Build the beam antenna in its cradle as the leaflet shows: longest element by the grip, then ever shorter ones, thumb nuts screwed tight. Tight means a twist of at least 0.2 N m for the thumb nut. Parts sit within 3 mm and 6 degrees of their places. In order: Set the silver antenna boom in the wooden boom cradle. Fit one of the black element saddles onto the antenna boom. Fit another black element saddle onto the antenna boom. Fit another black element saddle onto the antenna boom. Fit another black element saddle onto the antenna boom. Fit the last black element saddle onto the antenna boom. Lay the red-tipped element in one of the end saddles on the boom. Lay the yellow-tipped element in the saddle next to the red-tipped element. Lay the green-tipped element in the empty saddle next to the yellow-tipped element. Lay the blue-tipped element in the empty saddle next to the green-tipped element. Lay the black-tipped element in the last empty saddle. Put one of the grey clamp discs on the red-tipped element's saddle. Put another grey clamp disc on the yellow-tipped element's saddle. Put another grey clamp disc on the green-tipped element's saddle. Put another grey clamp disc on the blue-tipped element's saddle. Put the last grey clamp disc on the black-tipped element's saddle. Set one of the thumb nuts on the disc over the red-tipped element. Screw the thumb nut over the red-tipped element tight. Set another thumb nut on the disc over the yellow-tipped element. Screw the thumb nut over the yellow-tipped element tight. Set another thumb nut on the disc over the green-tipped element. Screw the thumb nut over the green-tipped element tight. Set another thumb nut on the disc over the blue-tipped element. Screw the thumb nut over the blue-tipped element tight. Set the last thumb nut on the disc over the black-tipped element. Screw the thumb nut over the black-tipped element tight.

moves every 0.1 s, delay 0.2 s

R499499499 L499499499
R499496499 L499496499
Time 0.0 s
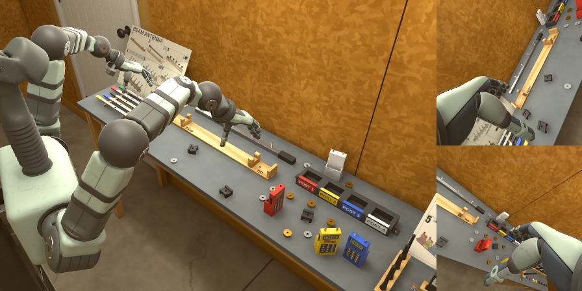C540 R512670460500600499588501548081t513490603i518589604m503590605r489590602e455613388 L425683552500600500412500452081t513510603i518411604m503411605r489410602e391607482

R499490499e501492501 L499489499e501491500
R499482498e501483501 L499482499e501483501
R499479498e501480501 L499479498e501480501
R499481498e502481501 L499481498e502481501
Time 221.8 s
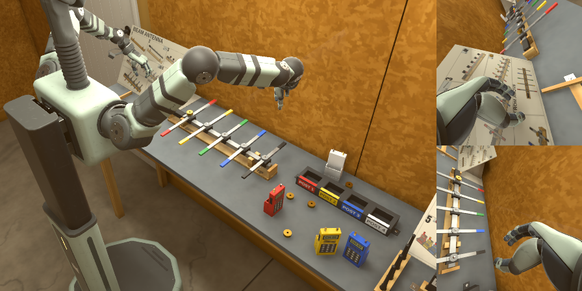C540 R555679509500600500505500600035t512515604i520563605m506563605r491534555e495613453 L416724639500600500402500522035t513484604i520437605m506436606r492466556e368634598

B500433500
B500434500
B500434500
B500435500
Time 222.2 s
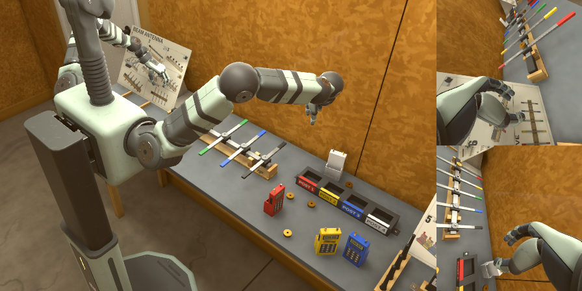C540 R578679489500600500505500600035t512515604i520563605m506563605r491534555e517613433 L439724618500600500402500522035t513484604i520437605m506436606r492466556e390634577

B500437499
B500439499
B500442500
B500445500
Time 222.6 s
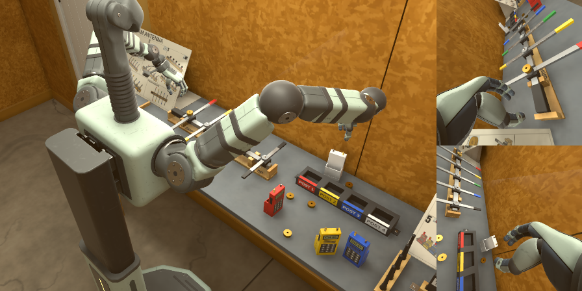C540 R596679471500600500505500600035t512515604i520563605m506563605r491534555e538613413 L457724601500600500403500522035t513484604i520437605m506436606r492466556e411634558

B500449500
B500453500
B500457500
B500462500
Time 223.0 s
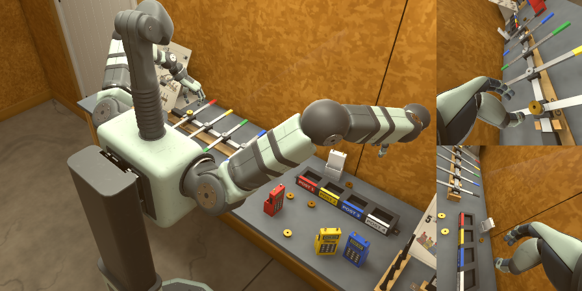C540 R616679453500600500505500600035t512515604i520563605m506563605r491534555e555613397 L477724583500600500403500522035t513484604i520437605m506436606r492466556e428634542

B500466500
B500471500
B500476500
B500481500
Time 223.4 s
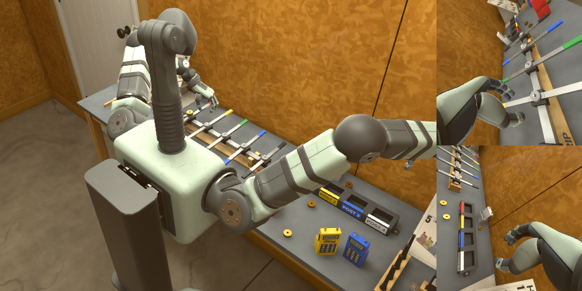C540 R626679443500600500505500600035t512515604i520563605m506563605r491534555e566613387 L487724573500600500403500522035t513484604i520437605m506436606r492466556e440634531

B500487500
B500493500
hold
hold
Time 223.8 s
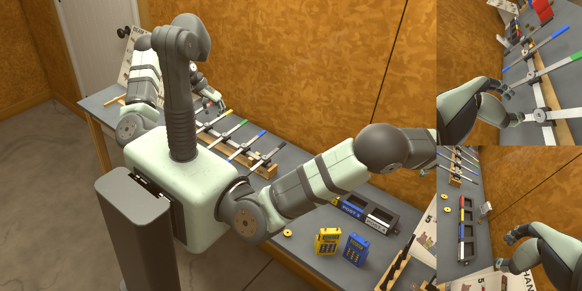C540 R632679438500600500505500600035t512515604i520563605m506563605r491534555e571613382 L493724568500600500403499522035t513484604i520437605m506436606r492466556e444634527

hold
hold
hold
L509499488
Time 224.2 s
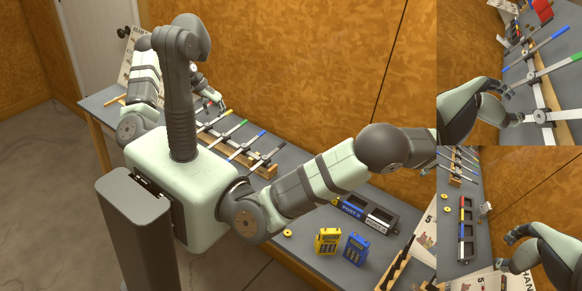C540 R631679439500600500505500600035t512515604i520563605m506563605r491534555e571613382 L492724568500600500403500522035t513484604i520437605m506436606r492466556e444634527

L518499478
L526499469
L533499463
L535499461
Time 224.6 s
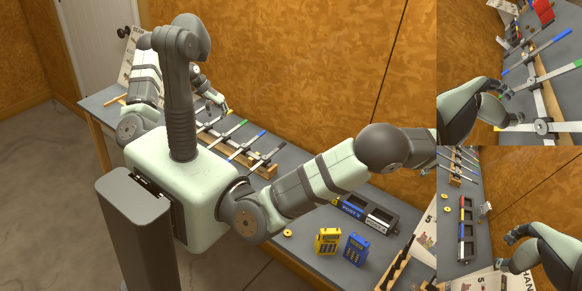C540 R631679438500600500505500600035t512515604i520563605m506563605r491534555e571613382 L499724560500600500403500522035t513484604i520437605m506436606r492466556e449630524

L534499461
L534499461
L534499460
L533499461
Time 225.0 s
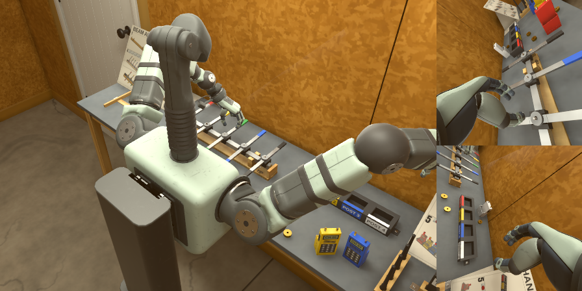C540 R631679438500600500505500600035t512515604i520563605m506563605r491534555e571613382 L515724543500600500403500522035t513484604i520437605m506436606r492466556e460624519

L534499461
L534501461
L534503461
L533507461
